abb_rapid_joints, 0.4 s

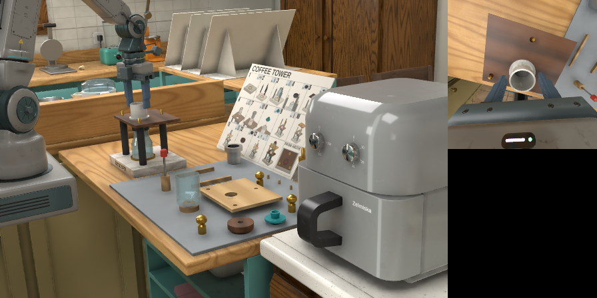R joints -35 13 -15 118 4 48 -5, 444 151 1085, 1 0 -100, 37 -93 0, 60. Torso joints 599. Base. Camera -154 -1482 1422, 46 85 -27, 87 -48 -5
MoveAbsJ [-34.5,13.3,-14.7,118.3,4.4,48.3,-4.6], vmax, fine, tool0;
g_MoveTo 60.4;
Set_torso [598.6];
Set_base [0.0,0.0,0.0];

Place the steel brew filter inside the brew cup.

MoveAbsJ [-31.2,13.6,-16.3,111.4,4.5,54.9,-6.4], vmax, fine, tool0;
g_MoveTo 68.5;
